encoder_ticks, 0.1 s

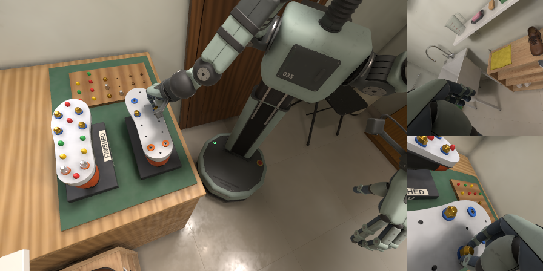R joints 142 -9 -17 121 22 -29 91, 379 -393 189, 0 -1 -100, -34 -94 0, 3, tips 11 28 104, 14 51 105, 6 38 53, -9 37 47. L joints 150 21 49 97 56 -17 -17, 545 136 380, 0 0 -100, -100 0 0, 81, tips 13 10 103, 18 -89 104, 3 -89 105, -11 -90 102. Torso joints 811. Base. Camera 750 -158 737, -53 -8 -84, -38 91 15
3667,1942,1852,3429,2295,1719,3082,3,11,28,104,14,51,105,6,38,53,-9,37,47,3755,2289,2604,3151,2680,1849,1858,81,13,10,103,18,-89,104,3,-89,105,-11,-90,102,811,0,0,2048

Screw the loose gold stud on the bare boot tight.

3662,1944,1853,3413,2299,1695,3096,0,25,59,87,19,22,90,6,38,53,-9,37,47,3753,2289,2604,3149,2679,1849,1857,81,13,10,103,18,-89,104,3,-89,105,-11,-90,102,811,0,0,2048
